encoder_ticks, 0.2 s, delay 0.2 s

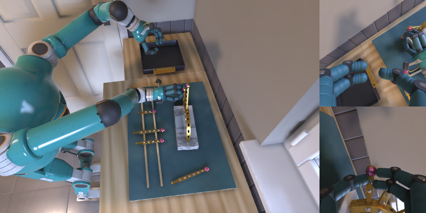R joints 126 12 -120 76 19 -84 141, 697 75 101, 100 -7 0, -2 -17 99, 9, tips 0 -16 130, 12 13 130, -12 7 131. L joints 103 72 -40 109 70 -96 111, 598 227 261, 64 -1 -77, -44 -82 -36, 18, tips 0 18 130, 12 -17 131, -12 -17 131. Torso joints 396. Base. Camera 538 -531 853, 4 59 -81, 100 -10 -2
3477,2187,687,2910,2260,1091,3654,9,0,-16,130,12,13,130,-12,7,131,3217,2869,1591,3288,2848,961,3309,18,0,18,130,12,-17,131,-12,-17,131,396,0,0,2048

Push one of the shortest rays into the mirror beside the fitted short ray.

3475,2198,684,2924,2253,1087,3659,0,0,-10,126,12,10,129,-12,1,127,3218,2868,1591,3288,2848,961,3309,18,0,19,130,12,-17,131,-12,-18,131,396,0,0,2048
